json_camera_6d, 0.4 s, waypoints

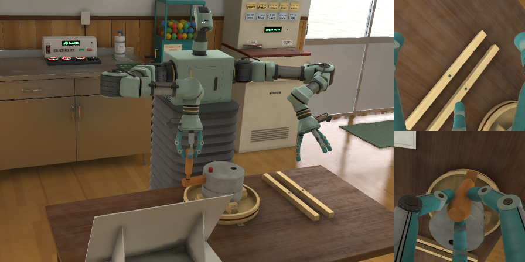R -27 87 1786, -3 99 12, -12 -13 99, 23, tips 0 -16 146, 17 10 147, -18 12 146. L 493 87 1985, 31 94 -12, 10 -15 -98, 142, tips 0 82 146, 71 -41 147, -71 -41 147. Base. Camera 958, 7 -93 -36
{"right": {"position": [-0.027, 0.087, 1.786], "rotation": [-0.992, -0.018, -0.122, -0.119, -0.125, 0.985], "gripper": 0.023, "thumb": [0.000, -0.016, 0.146], "index": [0.017, 0.010, 0.147], "middle": [-0.018, 0.012, 0.146]}, "left": {"position": [0.493, 0.087, 1.985], "rotation": [0.946, -0.292, 0.142, 0.100, -0.155, -0.983], "gripper": 0.142, "thumb": [0.000, 0.082, 0.146], "index": [0.071, -0.041, 0.147], "middle": [-0.071, -0.041, 0.147]}, "base": [0.000, 0.000, 0.000]}

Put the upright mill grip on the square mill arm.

{"right": {"position": [-0.029, 0.107, 1.793], "rotation": [-0.992, -0.017, -0.123, -0.119, -0.131, 0.984], "gripper": 0.008, "thumb": [0.000, -0.009, 0.143], "index": [0.005, 0.004, 0.141], "middle": [-0.006, 0.007, 0.141]}, "left": {"position": [0.493, 0.087, 1.985], "rotation": [0.946, -0.292, 0.142, 0.100, -0.154, -0.983], "gripper": 0.142, "thumb": [0.000, 0.081, 0.147], "index": [0.071, -0.041, 0.147], "middle": [-0.071, -0.041, 0.147]}, "base": [0.000, 0.000, 0.000]}
